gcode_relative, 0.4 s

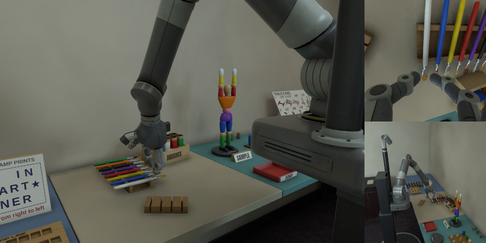R 473 295 83, 30 -15 -94, 95 9 29, 17, tips 0 -21 176, 30 125 157, 0 19 178, -30 124 157. Base. Camera -312 593 403, 87 -45 -20, -46 -89 0

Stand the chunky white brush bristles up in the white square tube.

G91 G1 X6.3 Y-3.0 Z-17.3 A0.0 B0.0 C0.0 S17.4
